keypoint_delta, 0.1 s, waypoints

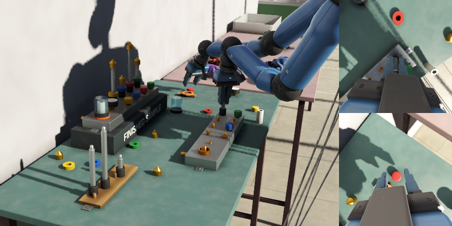R 117 606 2040, -26 84 47, 88 1 47, 46. L 228 559 1650, -5 99 14, 96 0 28, 14. Base. Camera 655, 1 35 94, 100 -3 0

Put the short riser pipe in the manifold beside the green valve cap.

R498502502500500499500500499 L499523500488500494515501502 B500500500
